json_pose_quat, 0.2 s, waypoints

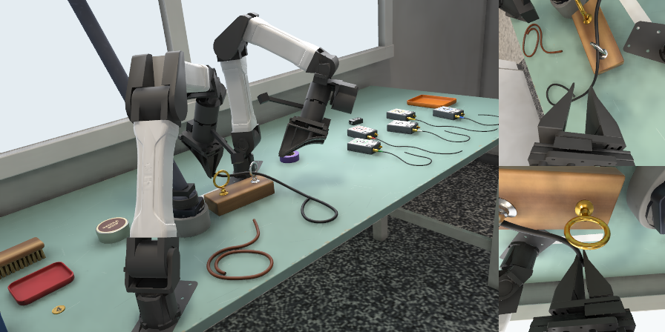R 20 140 74, -34 21 -92, -48 -88 -2, 5. L 199 188 110, -28 -55 -79, -20 84 -51, 26. Camera 407 -840 504, -26 89 -37, 97 23 -12
{"right": {"position": [0.020, 0.140, 0.074], "rotation": [0.060, -0.949, 0.242, 0.194], "gripper": 0.005}, "left": {"position": [0.199, 0.188, 0.110], "rotation": [0.167, 0.057, -0.944, 0.280], "gripper": 0.026}}

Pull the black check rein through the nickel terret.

{"right": {"position": [-0.010, 0.116, 0.062], "rotation": [-0.027, -0.936, 0.255, 0.242], "gripper": 0.000}, "left": {"position": [0.203, 0.192, 0.113], "rotation": [0.163, 0.093, -0.940, 0.284]}}
